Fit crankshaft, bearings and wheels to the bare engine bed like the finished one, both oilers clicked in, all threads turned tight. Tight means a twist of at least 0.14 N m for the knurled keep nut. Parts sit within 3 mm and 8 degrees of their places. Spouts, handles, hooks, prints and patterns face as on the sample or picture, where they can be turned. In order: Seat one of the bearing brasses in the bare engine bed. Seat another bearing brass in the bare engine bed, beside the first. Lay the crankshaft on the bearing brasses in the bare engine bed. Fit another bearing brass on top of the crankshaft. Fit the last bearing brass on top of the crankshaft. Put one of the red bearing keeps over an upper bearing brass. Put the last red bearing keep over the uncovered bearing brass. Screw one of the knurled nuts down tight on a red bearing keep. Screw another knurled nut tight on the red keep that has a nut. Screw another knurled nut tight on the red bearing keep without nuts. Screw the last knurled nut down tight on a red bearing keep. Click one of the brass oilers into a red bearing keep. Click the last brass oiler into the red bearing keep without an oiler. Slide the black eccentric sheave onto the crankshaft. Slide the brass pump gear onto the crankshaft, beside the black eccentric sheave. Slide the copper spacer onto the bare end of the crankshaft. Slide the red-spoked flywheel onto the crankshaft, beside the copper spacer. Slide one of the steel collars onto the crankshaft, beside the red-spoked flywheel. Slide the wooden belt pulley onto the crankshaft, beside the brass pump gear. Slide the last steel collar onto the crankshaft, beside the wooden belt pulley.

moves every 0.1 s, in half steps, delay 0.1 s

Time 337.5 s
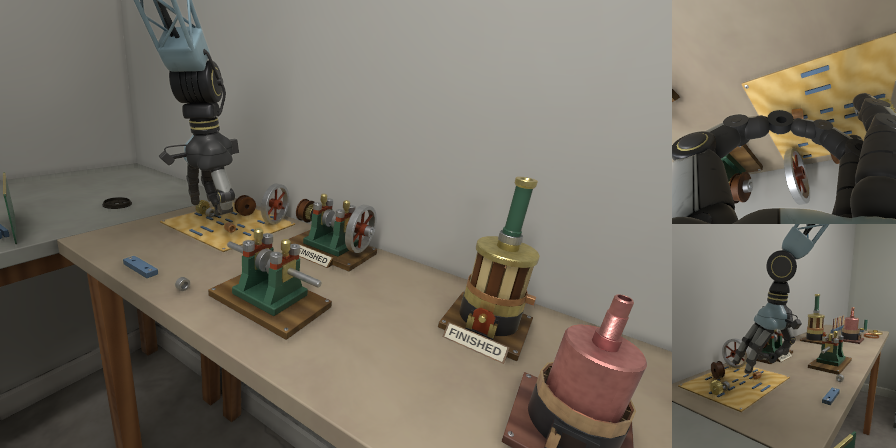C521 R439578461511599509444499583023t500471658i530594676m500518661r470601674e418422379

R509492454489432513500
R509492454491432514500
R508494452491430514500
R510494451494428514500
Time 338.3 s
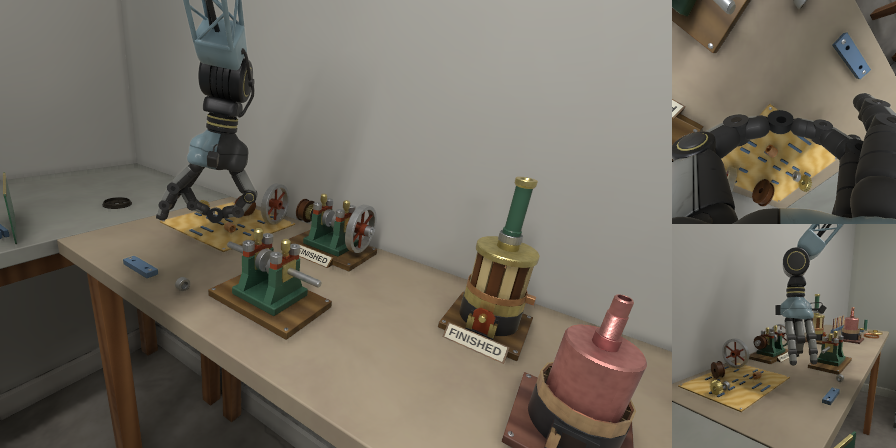C521 R442574439487599496402487485023t500471658i530594676m500518661r470600675e451422362

R516500437505428522500
R520502437506428524500
R531512436507438521500
R541522441507452517500
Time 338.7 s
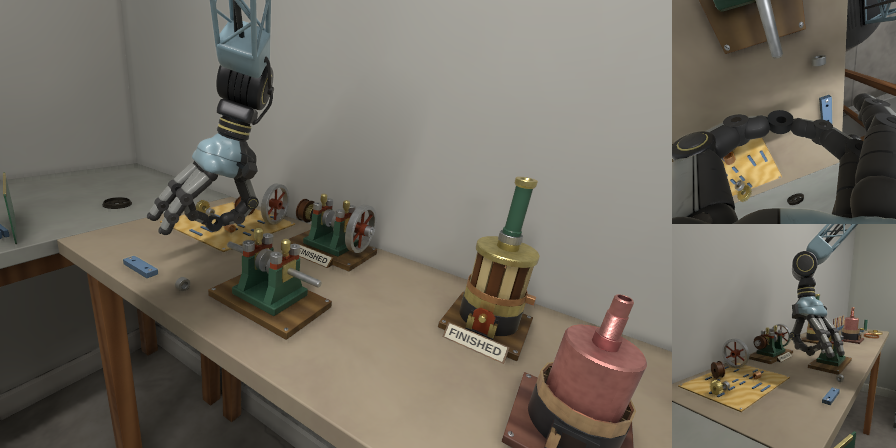C521 R445574426476596489427475436023t500471658i530594676m500518661r470600675e468427350

R539524454503472510500
R530522472
R516512487
R504504495
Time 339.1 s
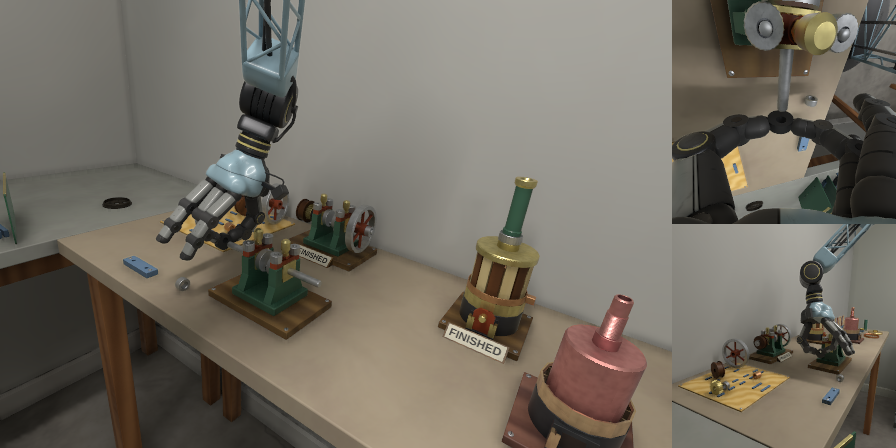C521 R452578416471595486447472420023t500471658i530594676m500518661r470600675e479433342

hold
hold
hold
R502498499
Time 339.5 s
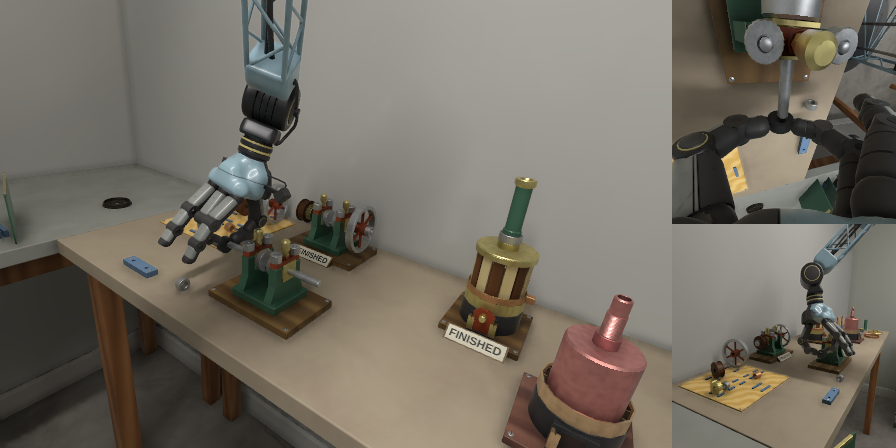C521 R453579415471595486446472420023t500471658i530594676m500518661r470600675e479433342

R503498496499500498500
R506498494
R508498493499498498500
R510498493
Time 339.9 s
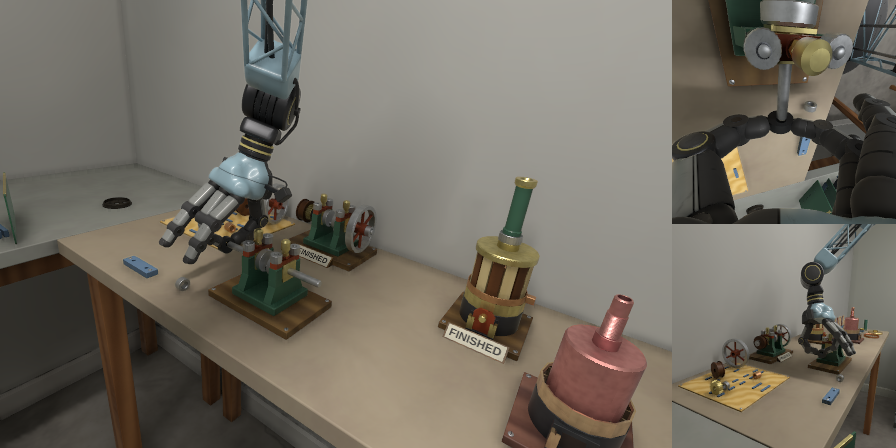C521 R454579415472595486446472421023t500471658i530594676m500518661r470600675e479433342

R509500495
R509500495
R510500493
R511500492
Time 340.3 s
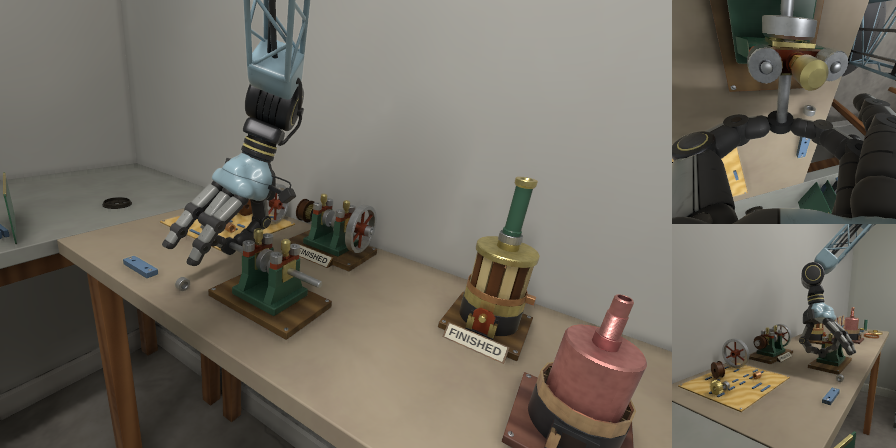C521 R456579414472595485447472420023t500471658i530594676m500518661r470600675e479433341

R511498492
R510498493
R508500493
R510500493
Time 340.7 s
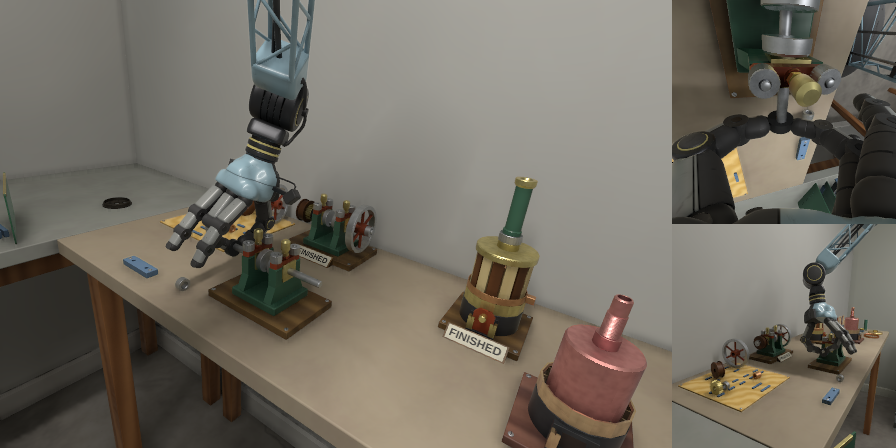C521 R458579412472595485447472420023t500471658i530594676m500518661r470600675e480432340

R511500494
R510500493
R510500493
R510498493
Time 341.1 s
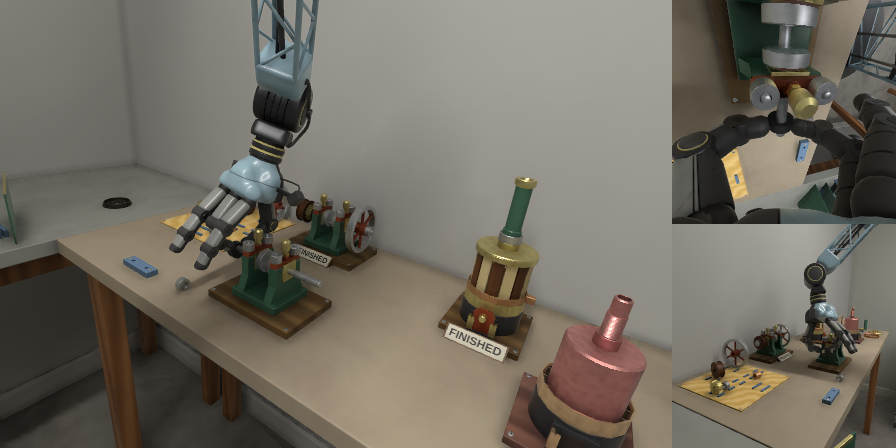C521 R460579411472595485447472420023t500471658i530594676m500518661r470600675e480432338

R510498493
R510500493
R510500493
R511498494
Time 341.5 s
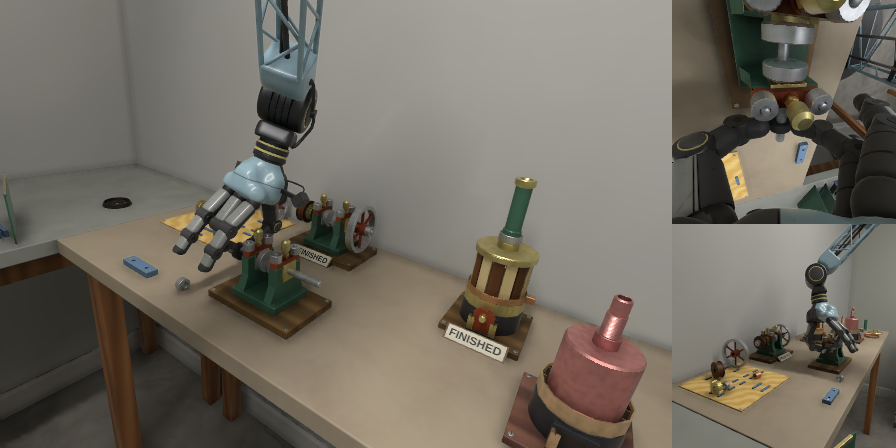C521 R462579409472595485447472420023t500471658i530594676m500518661r470600675e481432337

R511498494
R510500493
R510500493
R510500493
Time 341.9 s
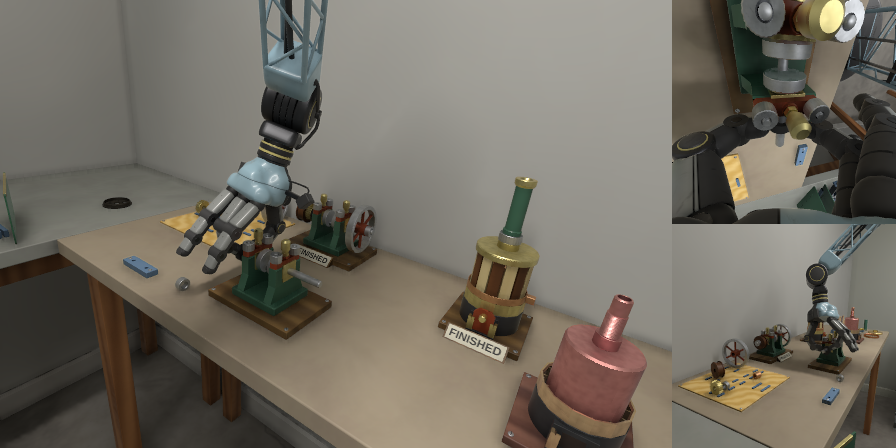C521 R464579408472595485447472420023t500471658i530594676m500518661r470600675e482432336

R510500493
R510498493
R510498493e496496497
R506500494
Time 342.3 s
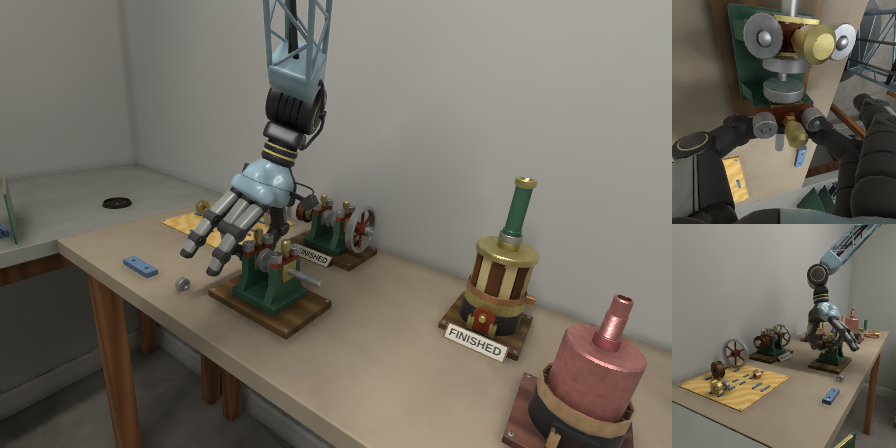C521 R466579406472595485447472420023t500471658i530594676m500518661r470600675e482432334

R504500498
hold
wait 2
Rt500506497m500491496
Rt500501500m500499500
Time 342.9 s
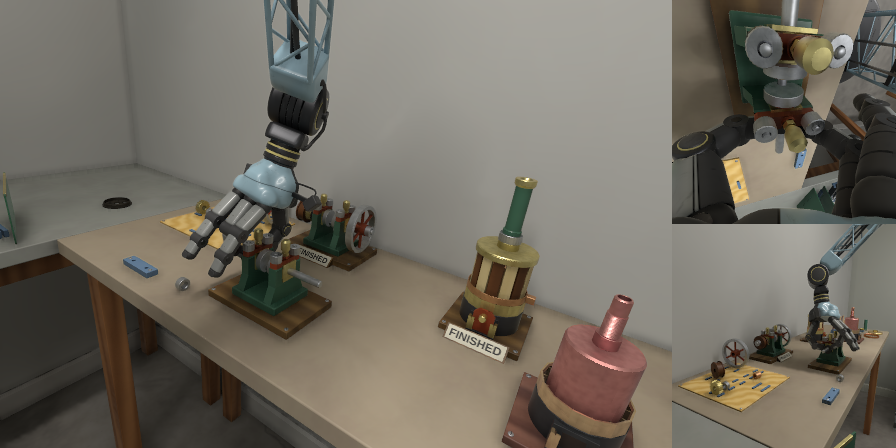C521 R467579406472595485447472420023t500471658i530594676m500518661r470600675e482432334

Rt500499500m500501500
hold
Rt500499500m500501500
Rt500498500i500502499m500501500r500502499
Rt500497500i500504498m500503500r500503498
